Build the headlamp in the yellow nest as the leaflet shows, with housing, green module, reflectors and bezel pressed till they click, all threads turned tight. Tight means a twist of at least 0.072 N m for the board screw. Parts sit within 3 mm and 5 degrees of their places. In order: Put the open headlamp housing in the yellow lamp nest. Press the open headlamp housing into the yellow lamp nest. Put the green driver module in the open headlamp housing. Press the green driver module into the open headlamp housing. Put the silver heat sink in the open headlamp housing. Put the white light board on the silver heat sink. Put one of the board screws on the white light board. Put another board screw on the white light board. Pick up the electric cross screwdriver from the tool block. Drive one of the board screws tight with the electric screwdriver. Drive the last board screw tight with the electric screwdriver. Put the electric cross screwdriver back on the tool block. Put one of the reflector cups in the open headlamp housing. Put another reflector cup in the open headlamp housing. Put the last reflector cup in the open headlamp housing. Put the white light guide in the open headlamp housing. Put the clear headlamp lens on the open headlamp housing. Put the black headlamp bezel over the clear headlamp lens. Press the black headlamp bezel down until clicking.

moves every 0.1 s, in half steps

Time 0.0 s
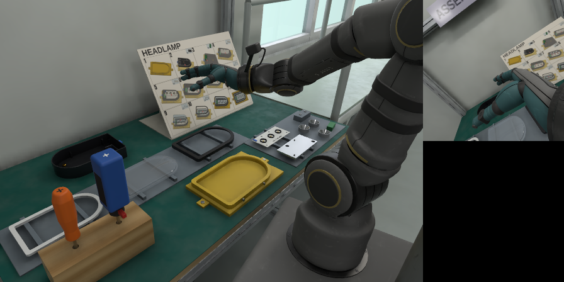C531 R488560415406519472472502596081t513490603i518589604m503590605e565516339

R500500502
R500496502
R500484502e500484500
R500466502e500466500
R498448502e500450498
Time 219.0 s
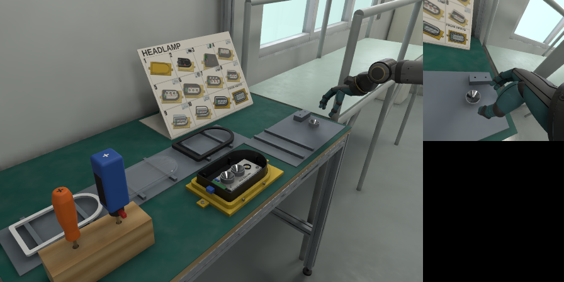C531 R599611488460591495489500599050t513508604i520571605m506571605e664559398

R498500500
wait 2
R487514502
R473528503
R463544503
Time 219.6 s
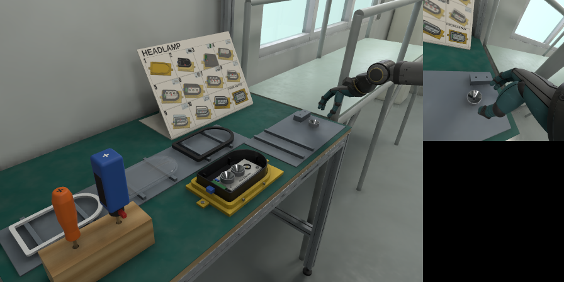C531 R598613488460591496489500599050t513508604i520571605m506571605e663559399

R459548500
R465544499
R472536497
R480528498
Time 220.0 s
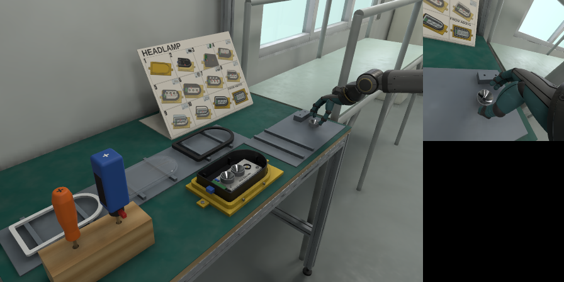C531 R592620488460591495489500599050t513508604i520571605m506571605e659562401

R486520497
R492512500
hold
hold
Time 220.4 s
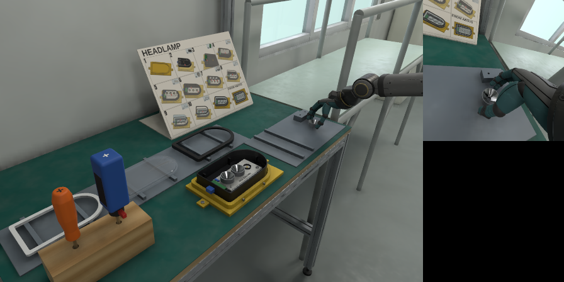C531 R590623488460591495489500599050t513508604i520571605m506571605e658562402

Rt500503500i500497500m500497500
Rt500509500i500492500m500491500
Rt500512500i500488500m500488500
Rt500511500i500488500m500488500
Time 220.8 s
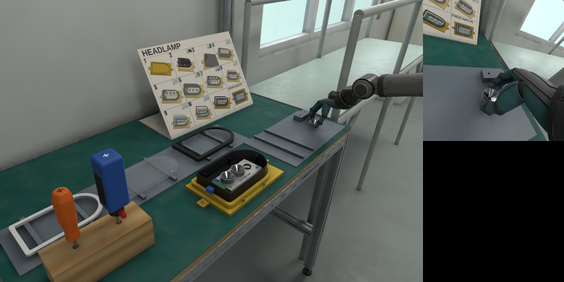C531 R590623488460591495489500599033t513516605i520561605m506562606e658562402

Rt500509500i500495500m500494500
Rt500499500i500499500m500498499
Rt500506498i499497499m500496498
Rt501513496i499494498m500493497
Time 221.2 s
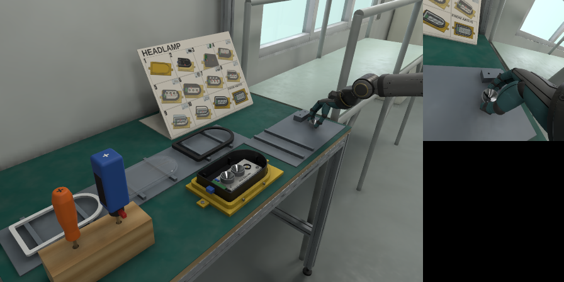C531 R590623488460591495489500599031t513516605i520559605m506560605e658562402

Rt501518495i499493498m499491497
Rt501517496
Ri499493499
hold
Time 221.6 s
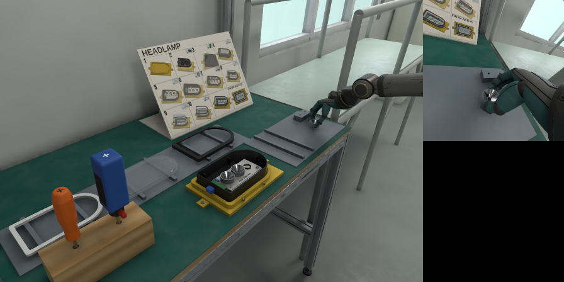C531 R590623488460591495489500599029t513517604i520558605m505560605e658562402

hold
R500476500
R496452497
R488422488500496500500
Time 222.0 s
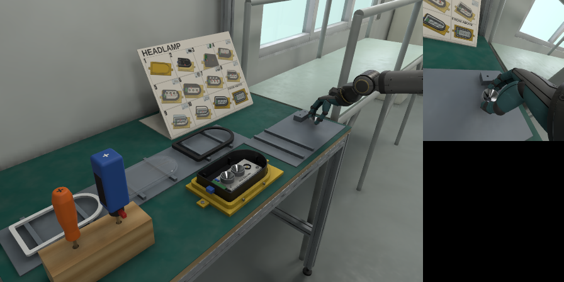C531 R590620488460591496489500599029t513517604i520558605m505560605e658561401

R473412472500492500500e501472482
R449426447500484500500e499470482
R427454425500478498500e496470481
R412478410500472498500
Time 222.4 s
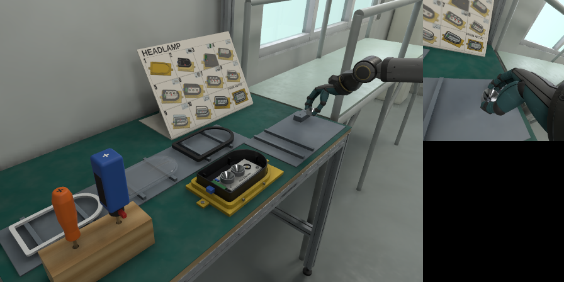C531 R582608479461592492480500598029t513517604i520558605m505560605e658557398

R403492402500470498500
R403498402500470498500t499516496
R401498399500470498500
R401500399500470498500
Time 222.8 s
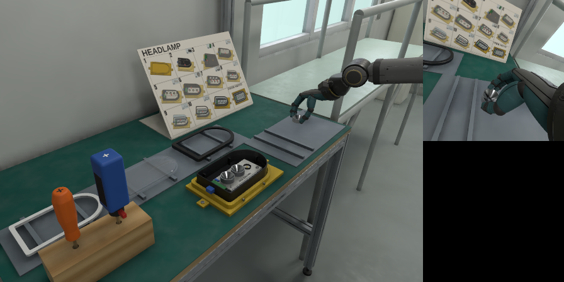C531 R566607463464592487464499593029t512517604i520558605m505560605e654552396

R401500399500468500500e470494496
R403500400500468500500e467500500
R403498402500470498500e465504501
R403498400500470498500
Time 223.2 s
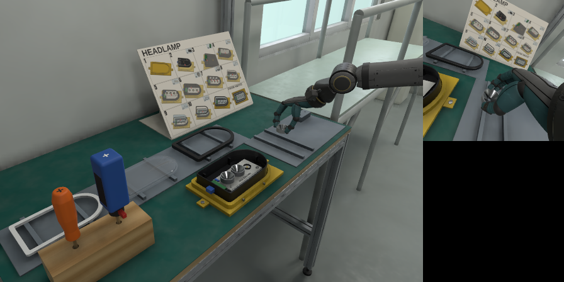C531 R551607447467593481449499586029t512517604i520558605m505560605e649551395

R401500399500470498500
R401500399500470500500
R403500402500470498500
R408502407500472498500
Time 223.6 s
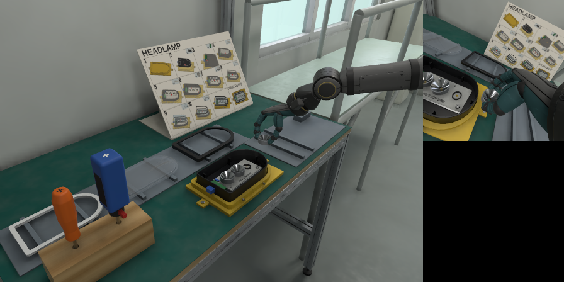C531 R535607431472593476435500576029t512517604i520558605m505560605e640552395

R417508415500474498500
R435518435500480500500
R458530455500486500500
R478534477e484518509
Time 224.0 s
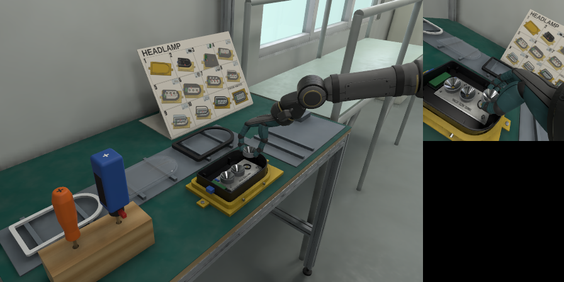C531 R525610421475593473428500569029t512517604i520558605m505560605e632555394

R492532490t502516497i499493498
hold
hold
hold
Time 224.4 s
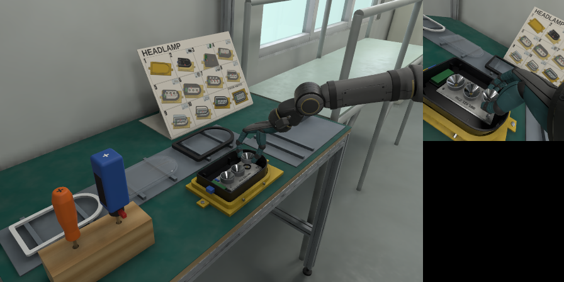C531 R524614419475593473427500568029t513517604i520558605m505560605e631557395

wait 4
R502500502
hold
hold
R502502500
R502504500500500502500
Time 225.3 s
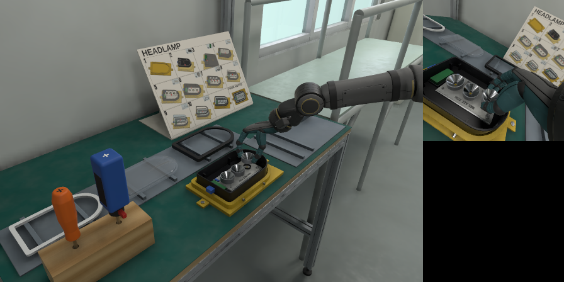C531 R525614420475593473427500568029t513517604i520558605m505560605e631557396

R502508500
R502510500
R502514500
R502514500t500516496
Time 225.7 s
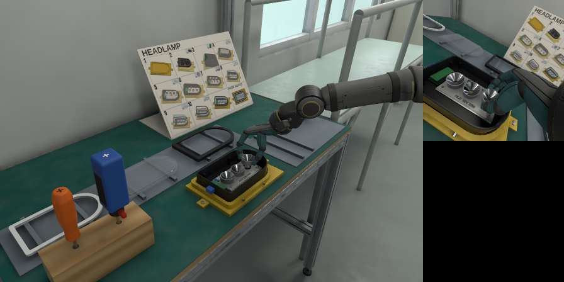C531 R525616420475593473427500568029t513517604i520558605m505560605e632557396

R502514500
R500512500
R500508500
hold
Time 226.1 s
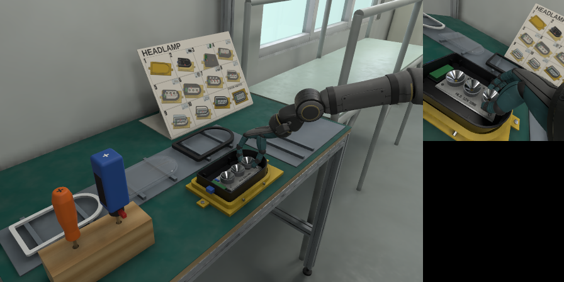C531 R525618419474593473427500568029t512517604i520558605m505560605e631557396

hold
hold
hold
R502502500t501525493i499488497m500487496
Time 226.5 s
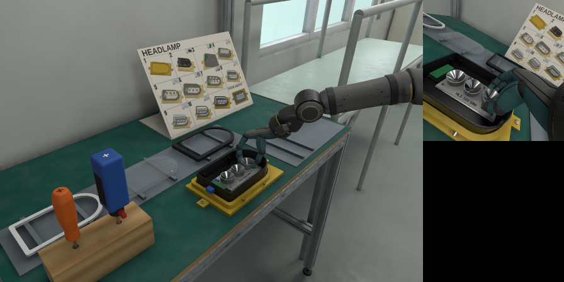C531 R525618419475593473427500568029t512518604i520558605m505560605e631557396

R502508500t503533488i498484495m500483494
R502512500t503533487i498483494m500482493
R502516502t503534487i498482494m500481493
R502520502
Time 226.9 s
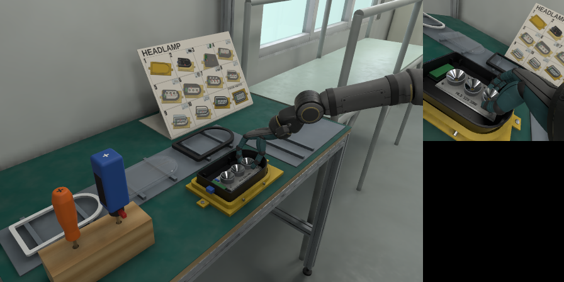C531 R525619419474593473427499568028t513519604i521557605m506560605e631557396

R502524502
R502524500
R502524500
R502522500
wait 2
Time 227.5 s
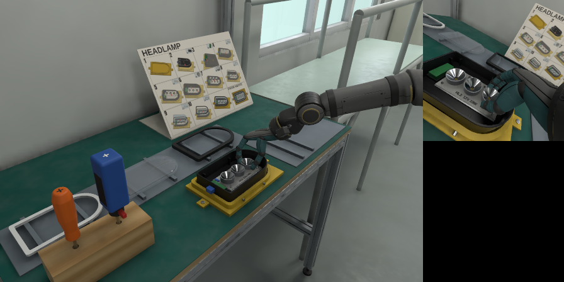C531 R525619420473593473427498568028t514519604i522557605m507560605e631558396

R502506500500500500500
R502494500t501526491i497487496m498486495
R502490500t500509498i499496499m499495499
Rt500499500i500501500m501500500
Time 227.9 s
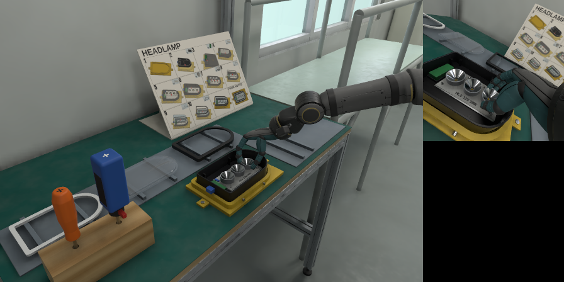C531 R525619420474593473427499568030t514518604i522558605m506561606e631557396

Rt500499500i500501500m501501500
R502494500500500502500t500499500i500501500m501501500
Rt500498500i500502500m500502500
Rt500495500i500505500m500505500
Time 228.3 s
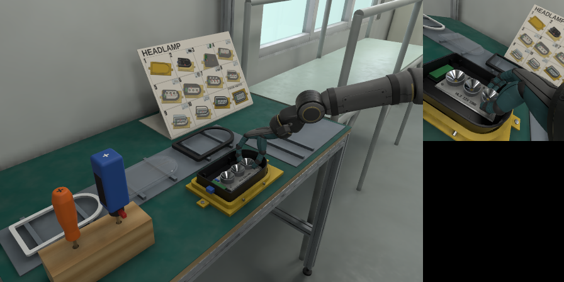C531 R525618420473592473427498568035t514515605i522561605m508564606e632557396

Rt499494500i499507500m499507499
Rt499496500i499505500m498504500
Rt499499500m498500500
Ri499500500
Ri499500500
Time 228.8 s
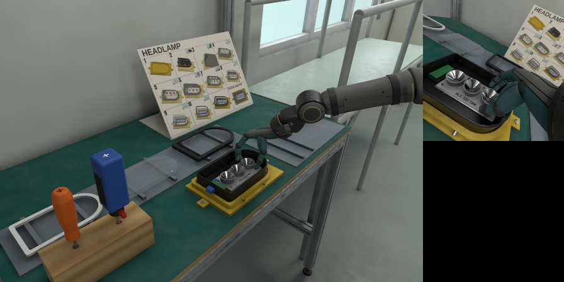C531 R525618420473592473427498568044t513511605i521567605m505567606e632557396

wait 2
R500498502
R500488502e502492502
R500472500e502478502
R502456500e502460502
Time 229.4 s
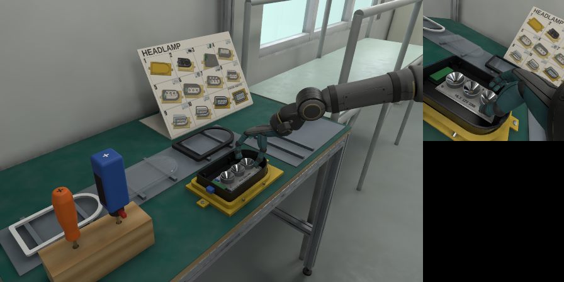C531 R525616420473592473427498568043t513511605i520567605m505567606e632556396

R502442500e502448500
R502434500e500442498
R500436500e500444498
R500442500e500446500
